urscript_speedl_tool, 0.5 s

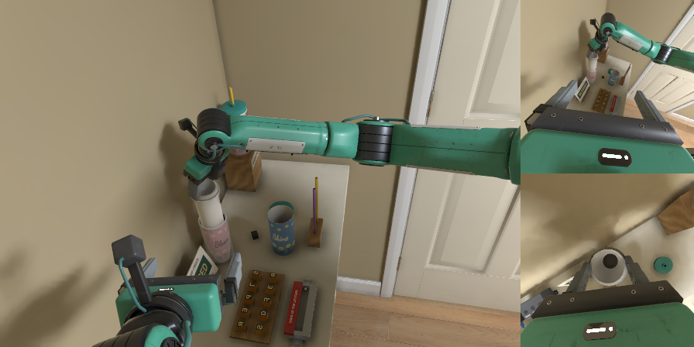R -215 656 762, -32 92 22, 57 1 82, 66. L -138 439 341, 4 45 89, 100 -3 -3, 110. Base. Camera 926, -6 64 77, 99 10 0

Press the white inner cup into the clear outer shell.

speedl(in_tool([-0.064, -0.001, 0.147, 0.00, 0.00, 0.00]), a=5) # right
rq_move(124) # right
speedl(in_tool([0.000, 0.000, 0.000, 0.00, 0.00, 0.00]), a=5) # left
rq_move(0) # left
set_base([0.000, 0.000, 0.000])
